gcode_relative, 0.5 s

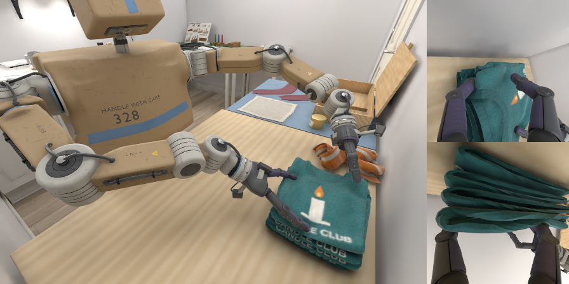R 589 131 80, 70 54 -47, -61 79 0, 126, tips 0 -75 146, 0 74 146. L 668 275 99, 58 -64 -50, -6 -65 76, 45, tips 0 31 146, 0 -30 147. Base. Camera 688 -228 468, -61 55 -57, 68 74 -1

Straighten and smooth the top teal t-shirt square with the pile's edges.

T2 G91 G1 X-5.9 Y-0.9 Z0.2 A0.0 B0.0 C0.0 S50.6
T2 M100 (index) 0.0 -1.4 -0.5
